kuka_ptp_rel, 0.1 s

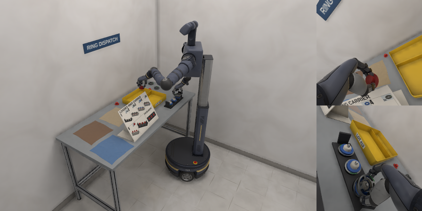R joints 1 61 -95 124 -44 -67 104, 152 -206 63, 0 0 -100, 99 14 0, 64, tips 15 7 125, 24 86 126, 6 86 125, -10 42 56, -22 42 51. L joints 64 60 -79 130 33 -65 63, 489 170 327, 14 -4 -99, -96 25 -14, 20, tips 15 -28 124, 24 -61 126, 6 -64 125, -10 -43 56, -22 -42 51. Torso joints 932. Base. Camera 135 2033 1246, 9 -85 -51, -99 -10 0

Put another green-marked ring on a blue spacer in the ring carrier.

R: PTP_REL {A1 -0.10, A2 -0.20, A3 0.04, A4 -0.56, A5 -0.18, A6 0.23, A7 0.29}
R: GRIP(49.0)
L: GRIP(4.9)
